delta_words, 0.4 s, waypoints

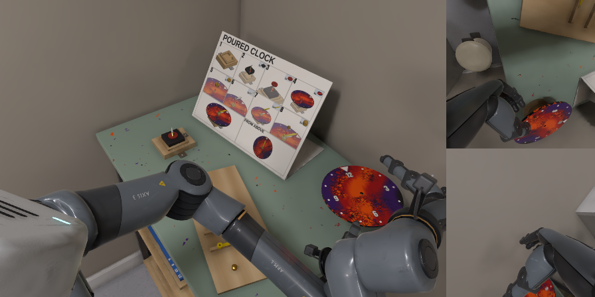R 319 430 411, 5 16 99, 97 21 -9, 96, tips 17 -13 122, 29 106 123, 6 107 125, -18 107 121. L 290 716 484, 44 -1 90, 0 -100 -1, 30, tips 17 -24 124, 26 -70 125, 6 -70 124, -15 -71 121. Camera 783, -1 68 73, 100 1 0

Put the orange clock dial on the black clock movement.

R right 0t500500500 L right 21 down 5 away 49t500500500i500500500m500500500r500500500
